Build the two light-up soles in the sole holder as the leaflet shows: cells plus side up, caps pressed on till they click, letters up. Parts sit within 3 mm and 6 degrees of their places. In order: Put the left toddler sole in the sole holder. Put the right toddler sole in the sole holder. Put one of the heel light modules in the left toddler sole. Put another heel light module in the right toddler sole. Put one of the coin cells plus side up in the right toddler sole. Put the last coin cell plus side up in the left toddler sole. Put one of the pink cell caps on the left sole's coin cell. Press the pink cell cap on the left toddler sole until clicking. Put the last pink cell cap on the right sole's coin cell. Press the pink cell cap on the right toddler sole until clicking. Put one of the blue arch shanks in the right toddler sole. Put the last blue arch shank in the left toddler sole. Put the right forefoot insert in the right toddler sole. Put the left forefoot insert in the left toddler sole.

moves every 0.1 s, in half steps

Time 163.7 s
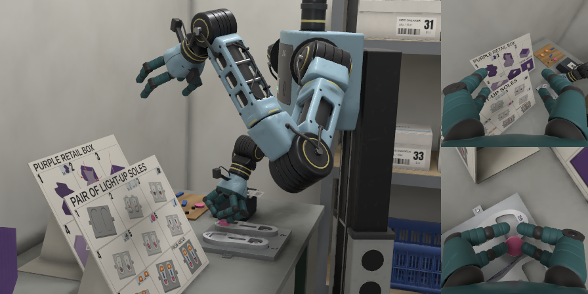C511 R504631655462586465433500574008t518487607i519511606m481518609r481482609e572577734 L470533589452557567581500558085t519551631i519449631m481449631r481551631e538561533

R588508425e557498447
R581508433e547494455
R569510445e538494464
R559512457e533494471
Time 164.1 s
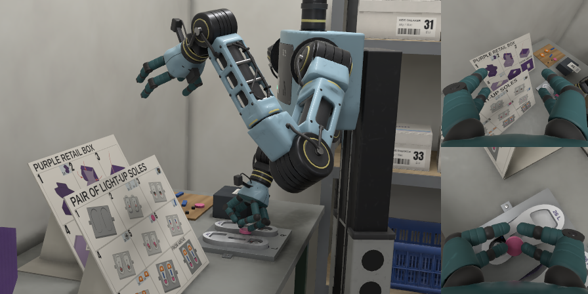C511 R517632643462586465433500574008t518487607i519511606m481518609r481482609e581577725 L470533589452557567581500558085t519551631i519449631m481449631r481551631e539561533

R548516466e525494477
R537518476e516496483
R524514484
hold
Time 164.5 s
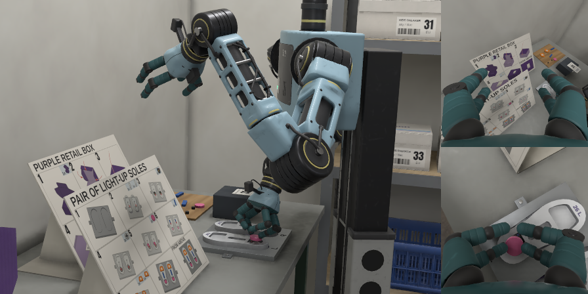C511 R523635639462586465433500574008t518487607i519511606m481518609r481482609e584576722 L470533589452557567581500558085t519551631i519449631m481449631r481551631e538561533

hold
hold
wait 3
R500500504
hold
